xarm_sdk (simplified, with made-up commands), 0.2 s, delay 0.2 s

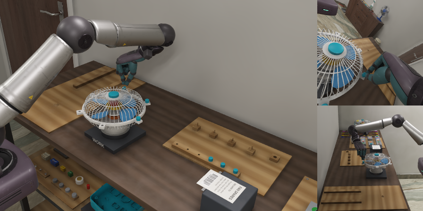R 601 14 167, -6 12 -99, -45 88 14, 0, tips 15 38 125, 17 49 125, 6 43 71, -10 40 63, -21 39 57. Base. Camera -213 -782 751, 68 52 -52, 63 -78 3
arm.set_servo_cartesian([601.0, 14.4, 166.6, 172.2, 0.2, -153.1])
arm.set_gripper_position(0)
arm.move_thumb(14.8, 38.1, 124.7)
arm.move_index(17.1, 48.7, 124.7)
arm.move_middle(6.2, 43.4, 70.6)
arm.move_ring(-9.7, 40.3, 62.6)
arm.move_little(-20.8, 39.2, 56.5)
base.move(0.0, 0.0, 0.0)

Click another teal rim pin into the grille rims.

arm.set_servo_cartesian([601.0, 14.5, 151.9, 172.2, 0.3, -153.1])
arm.move_thumb(14.6, 43.7, 123.8)
arm.move_index(17.1, 49.7, 124.7)
arm.move_middle(6.2, 43.4, 71.6)
arm.move_ring(-9.7, 40.6, 64.0)
arm.move_little(-20.8, 39.2, 57.5)
base.move(0.0, 0.1, 0.0)
